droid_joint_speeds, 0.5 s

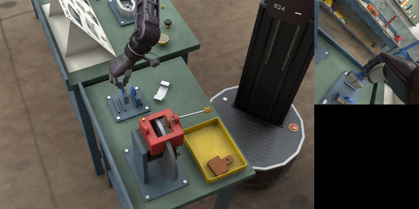R joints 102 62 -122 93 55 -60 84, 550 -382 939, -1 -1 -100, 79 -61 0, 0, tips 13 34 105, 19 47 105, 4 45 106, -8 33 51, -18 33 46. Torso joints 675. Base. Camera 1209 114 1952, -51 -29 -81, -48 88 0

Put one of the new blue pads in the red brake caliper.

[0.38, -0.49, 0.06, -0.16, 0.45, -0.44, -0.07, 1.00, 0.000, 0.000, 0.000, 0.000, 0.000, 0.000, 0.000, 0.000, 0.000, 0.000, 0.002, -0.005, 0.000, 0.001, -0.002, 0.011, 0.000, 0.000, 0.000]
